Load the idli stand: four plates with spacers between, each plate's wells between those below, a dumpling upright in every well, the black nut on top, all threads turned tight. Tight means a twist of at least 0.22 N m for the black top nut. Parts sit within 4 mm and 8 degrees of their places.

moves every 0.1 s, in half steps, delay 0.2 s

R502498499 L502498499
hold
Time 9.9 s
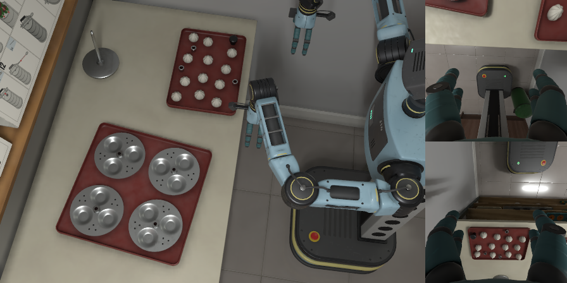C564 R580842520500600500489500401112t519434631i519566631m481566631r481434631e645809554 L541862443500600500511500599111t519566631i519434631m481434631r481566631e566820371

hold
L502500496
R502498496
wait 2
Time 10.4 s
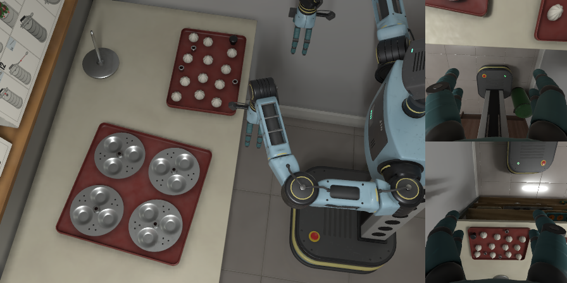C564 R580842520500600500489500401112t519434631i519566631m481566631r481434631e645809554 L541862443500600500511500599111t519566631i519434631m481434631r481566631e566820372

hold
L502498499
hold
R488514496500494500500
R468538489500484500500
R439572488500468500500
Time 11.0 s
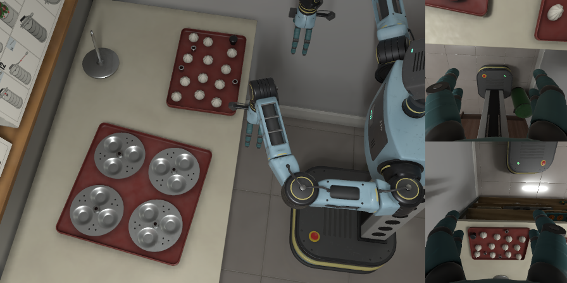C564 R580842520500600500489500401112t519434631i519566631m481566631r481434631e645809554 L541862443500600500511500599111t519566631i519434631m481434631r481566631e566820371

R415604491501456502500e435486490
R399626503501446502500
R395638517501442502500
R400642535499438503500e417518483
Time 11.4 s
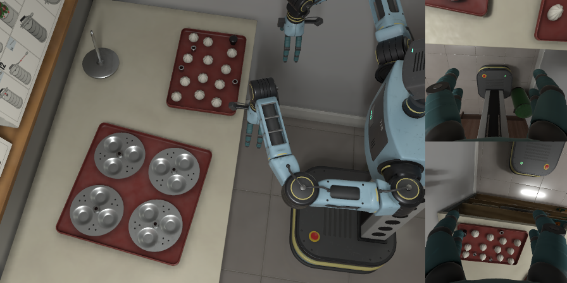C564 R570854519501600500505500400112t519434631i519566631m481566631r481434631e639806553 L541862443500600500511500599111t519566631i519434631m481434631r481566631e566820372

R407642552499440503500
R421628559499446503500
R439604558500456504500
R460570543502468503500
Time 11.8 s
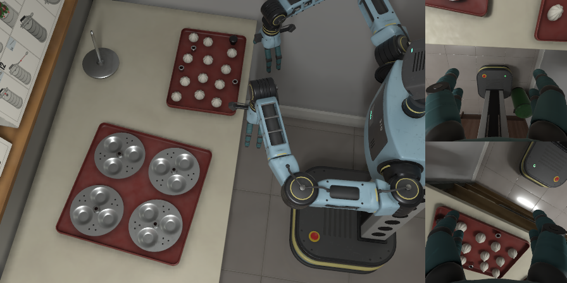C564 R554876524502600499537499407112t519434631i519566631m481566631r481434631e626807550 L541862443500600500511500599111t519566631i519434631m481434631r481566631e566820371

R481538526
R493516511502492503500
hold
hold
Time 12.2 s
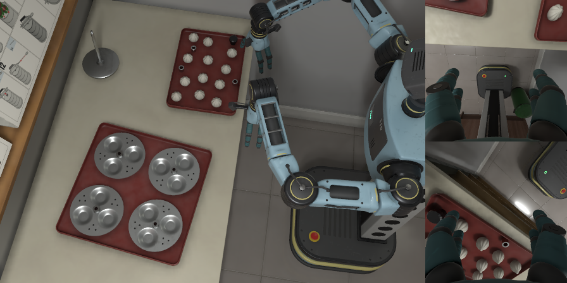C564 R547887531501600500552499415112t519434631i519566631m481566631r481434631e619811548 L541862443500600500511500599111t519566631i519434631m481434631r481566631e566820371

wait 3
R502496496
hold
R502496496
hold
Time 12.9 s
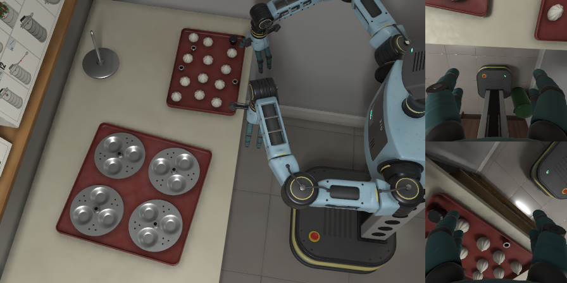C564 R547888531500600500553500415112t519434631i519566631m481566631r481434631e619811548 L541862443500600500511500599111t519566631i519434631m481434631r481566631e566820371

hold
B500500501
B502497507
B506493517
B510487530
R500500500 B514482542
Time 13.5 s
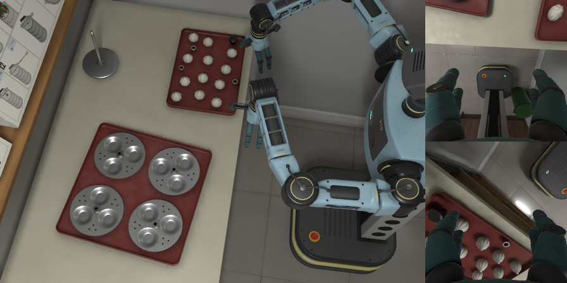C564 R546887531500600500553500415112t519434631i519566631m481566631r481434631e618811548 L541862442500600500511500599111t519566631i519434631m481434631r481566631e566820371

B518478553
B522475562
B525472569
B527470575
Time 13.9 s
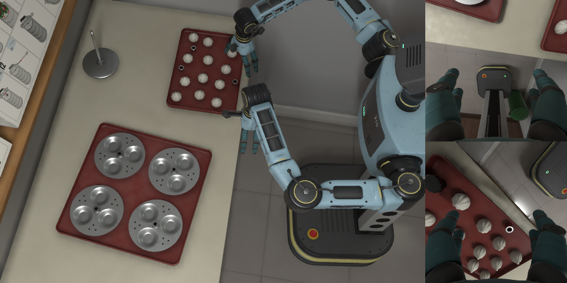C564 R534887526500600500561500420112t519434631i519566631m481566631r481434631e600811550 L536862438500600500502500600111t519566631i519434631m481434631r481566631e568820369

B528469580
B528468582
B529467582
B528468580
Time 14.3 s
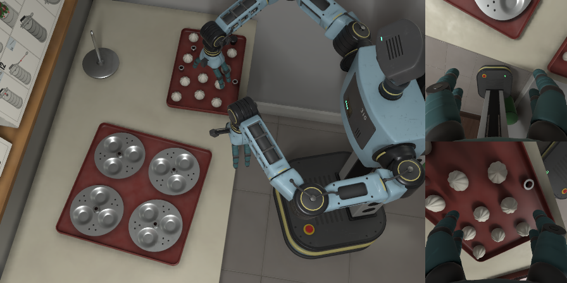C564 R507887511500600500575500434112t519434631i519566631m481566631r481434631e565811548 L527862425500600500482500598111t519566631i519434631m481434631r481566631e572820363

B527470577
B525472571
L505498497 B522474564
B519478555
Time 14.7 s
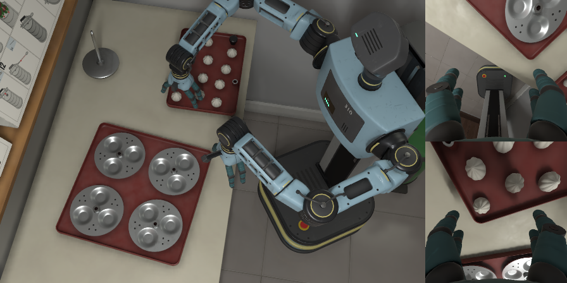C564 R477887485500600500590500456112t519434631i519566631m481566631r481434631e529811537 L519862407500600500457500590111t519566631i519434631m481434631r481566631e578820359

B515482545
B511486533
B507491521
hold
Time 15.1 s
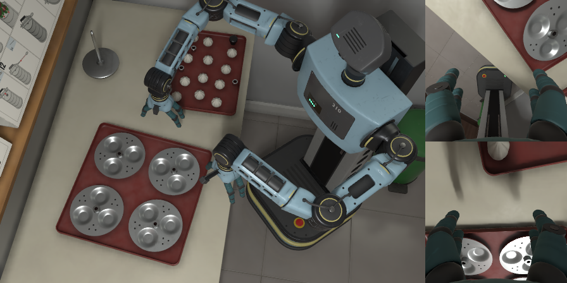C564 R463887464500600500596500471112t519434631i519566631m481566631r481434631e506811525 L517862394500600500443500582111t519566631i519434631m481434631r481566631e583820357

hold
hold
hold
hold
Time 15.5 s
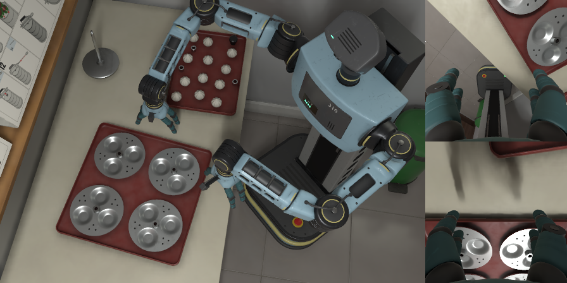C564 R460887459500600500597500475112t519434631i519566631m481566631r481434631e500811521 L516862391500600500440500580111t519566631i519434631m481434631r481566631e584820356

hold
hold
hold
R505524509
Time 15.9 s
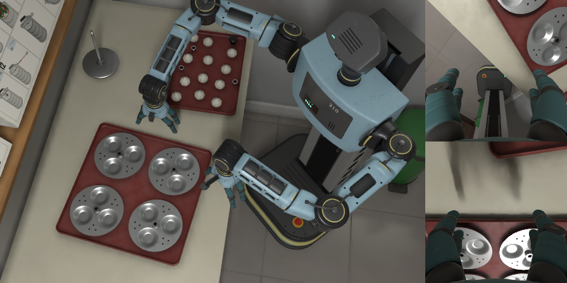C564 R460887459500600500597500475112t519434631i519566631m481566631r481434631e501811521 L517862391500600500440500580111t519566631i519434631m481434631r481566631e584820357

R507550515
R507570519500502500500
R507570515
R504558502
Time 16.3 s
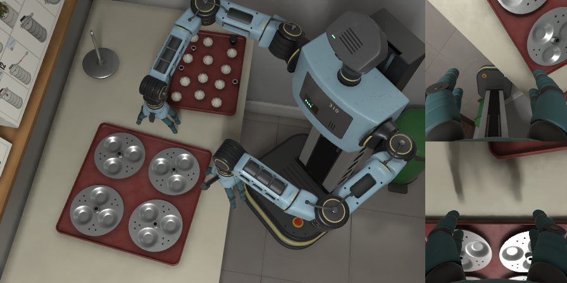C564 R460890460500600500597500475112t519434631i519566631m481566631r481434631e501812522 L517862391500600500440500580111t519566631i519434631m481434631r481566631e584820357

R502542492
R499524482
R495510477
R494502471
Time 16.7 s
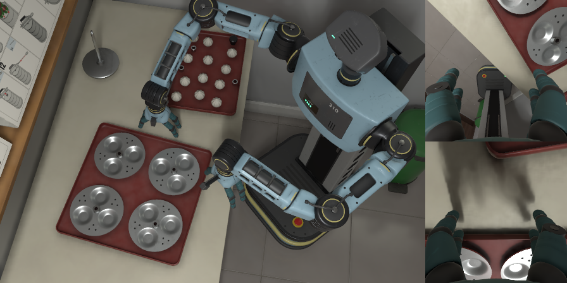C564 R461900462500600500597500474112t519434631i519566631m481566631r481434631e500815520 L517862391500600500440500580111t519566631i519434631m481434631r481566631e584820357

R493498465
R491496459
R491496454
R491496459
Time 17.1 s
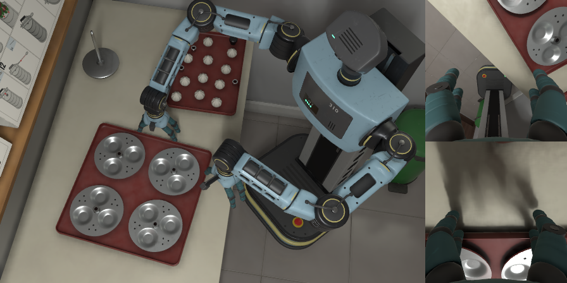C564 R460902458500600500596500474112t519434631i519566631m481566631r481434631e498816516 L517862392500600500440500580111t519566631i519434631m481434631r481566631e584820357

R494496466
R496496479
hold
Rr500499500
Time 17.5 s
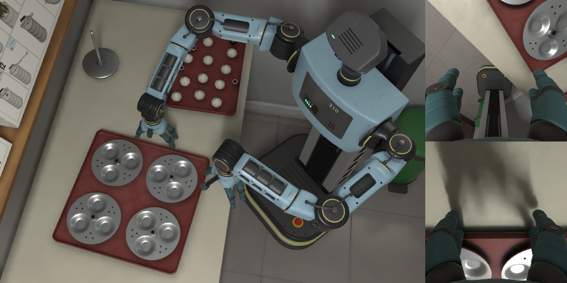C564 R458902452500600500596500474112t519434631i519566631m481566631r481434631e497816510 L517862391500600500440500580111t519566631i519434631m481434631r481566631e584820357

hold
Rm500501500
hold
hold
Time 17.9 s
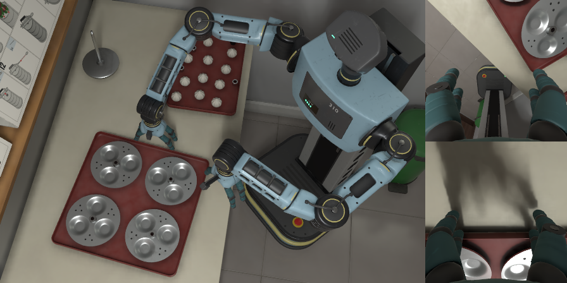C564 R458902450500600500596500474112t519434631i519566631m481566631r481434631e497816509 L517862392500600500440500580111t519566631i519434631m481434631r481566631e584820357

Rr500499499
hold
hold
R504486507
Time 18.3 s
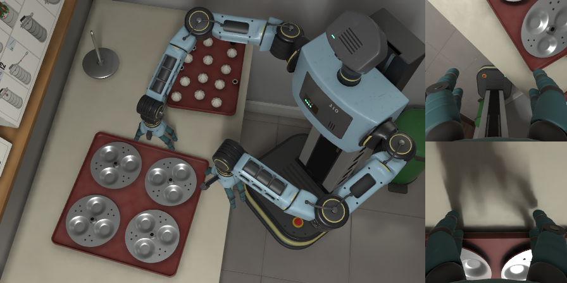C564 R458902450500600500597500474112t519434631i519566631m481566631r481434631e497816509 L517862391500600500440500580111t519566631i519434631m481434631r481566631e584820357

R507468515t500501500i500499500m500498500r500501500
R500438531504496500500t500512500i500488500m500487500r500513500
R490410546509490499500m500488500e510464529
R463404567521476496500t500511499i500489499m500490499r500512500
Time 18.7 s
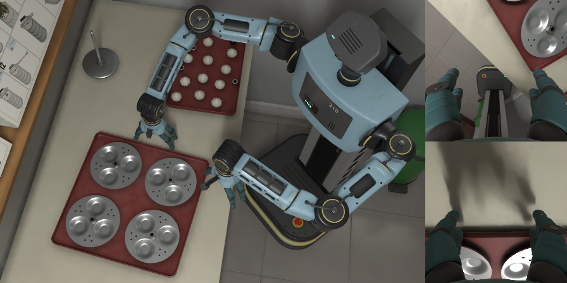C564 R458900451500600500596500474112t519434631i519566631m481566631r481433631e497816510 L517862391500600500440500580111t519566631i519434631m481434631r481566631e584820357

R434416584535460495500t500511499i500490499m500490499r500511499
R408432598546448495500t500512496i500489498m500489499r500512497
R393444605555440497500t500508498i500489495m500489495r500511495
R390446609558438502500t500505495i500494497m500495499
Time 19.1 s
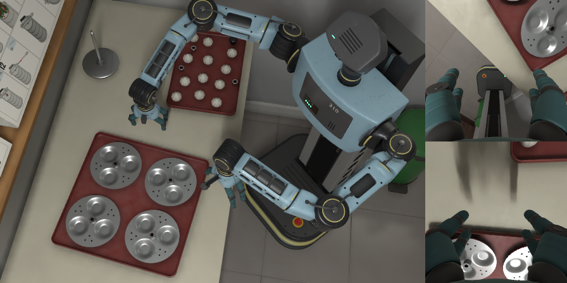C564 R453887460500600508599501484086t519449631i519552631m481552631r481448631e498811514 L517862392500600500440500580111t519566631i519434631m481434631r481566631e584820357

R393448612558436507500t500502499i500496500m500497501r500503500
R398448618559436513500t500505499i500492500m500493503r500507500e497508488
R404448624558434519500t500500499i500499498m500498496r500500499e499510517
R412450633557434524500i500501497e509514558
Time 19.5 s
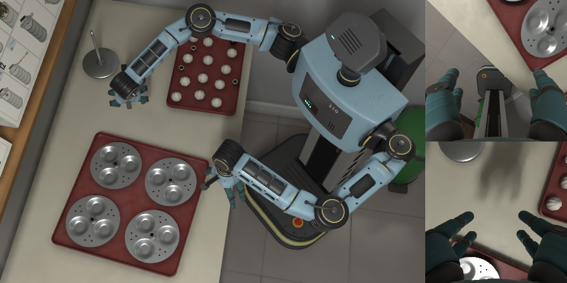C564 R433878480491592538598501521066t519459627i519541628m481543630r481459627e497809506 L516862391500600500440500580111t519566631i519434631m481434631r481566631e584820357

R423450638554434528500e521514588
R434450645551434534500e537518618
R448452649548436536500
R463458635541442536500
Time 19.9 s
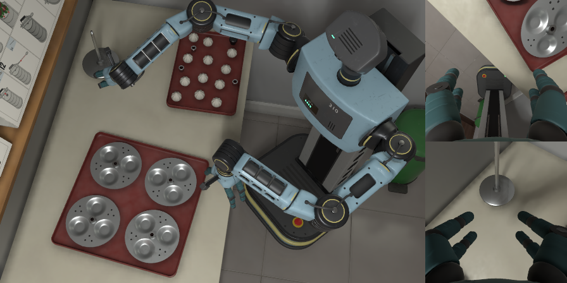C564 R418870501464575555584500554065t519459626i519541626m481541626r481459626e498810513 L517862391500600500440500580111t519566631i519434631m481434631r481566631e584820357

R479468611532452530500
R490478576521466523500
R497488542513480513500
hold
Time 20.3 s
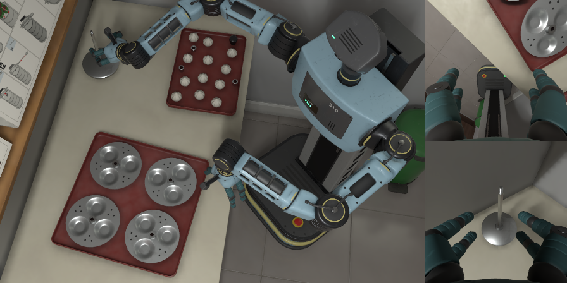C564 R411863521436555553564500577066t519459626i519541626m481541626r481459626e506814533 L517862392500600500440500580111t519566631i519434631m481434631r481566631e584820357

R502496503
hold
hold
hold
